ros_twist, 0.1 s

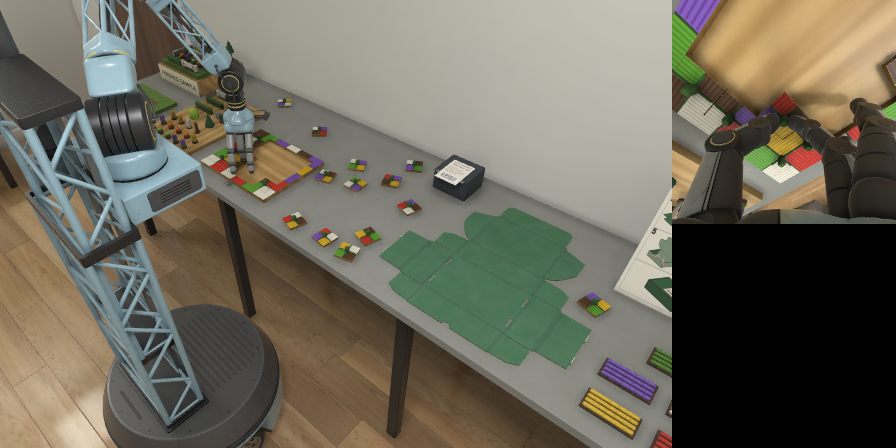R 498 203 40, 0 0 -100, -67 -74 0, 9, tips 0 -18 176, 30 95 176, 0 14 178, -30 94 176. Base. Camera -286 -1078 999, 51 54 -66, 71 -70 -2

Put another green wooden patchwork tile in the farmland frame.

twist: {linear: {x: -0.001, y: 0.005, z: -0.004}, angular: {x: 0.00, y: 0.00, z: 0.00}}
gripper: {position: 0.000}
thumb: {thumb_x: 0.000, thumb_y: 0.000, thumb_z: 0.000}
index: {index_x: 0.000, index_y: 0.000, index_z: 0.000}
middle: {middle_x: 0.000, middle_y: 0.000, middle_z: 0.000}
ring: {ring_x: 0.000, ring_y: 0.000, ring_z: 0.000}
cmd_vel: {linear: {x: 0.000, y: 0.000}, angular: {z: 0.00}}
